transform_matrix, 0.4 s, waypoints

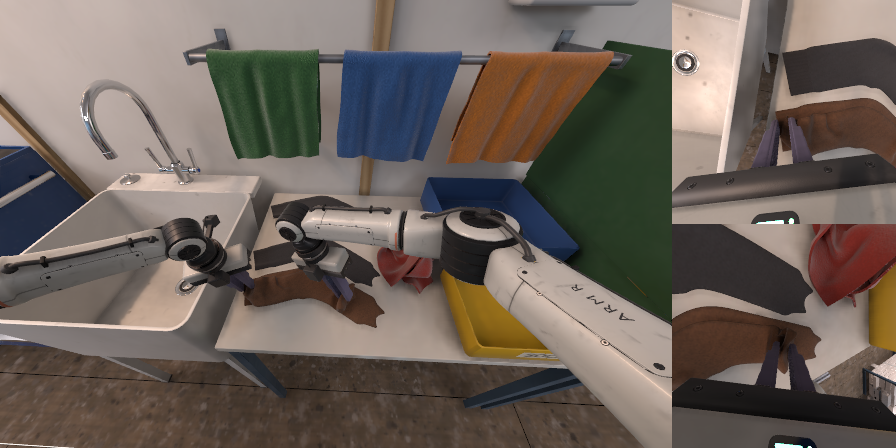R 436 -20 817, -10 -38 -92, -43 -81 39, 17. L 469 250 804, 21 -8 -97, 27 -95 14, 18. Base. Head 0 45. Camera 151 0 1360, 71 0 -71, 0 -100 0
right matrix: 0.896 -0.433 -0.101 0.436 -0.437 -0.814 -0.383 -0.020 0.084 0.387 -0.918 0.817; gripper: 0.017
left matrix: 0.940 0.271 0.207 0.469 0.293 -0.952 -0.084 0.250 0.175 0.140 -0.975 0.804; gripper: 0.018
base: 0.000 0.000 0.000
head: 0.000 0.787

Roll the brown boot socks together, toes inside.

right matrix: 0.893 -0.442 -0.077 0.436 -0.442 -0.836 -0.326 -0.019 0.080 0.325 -0.942 0.831; gripper: 0.026
left matrix: 0.940 0.271 0.207 0.468 0.293 -0.952 -0.083 0.247 0.174 0.139 -0.975 0.822
head: 0.002 0.787
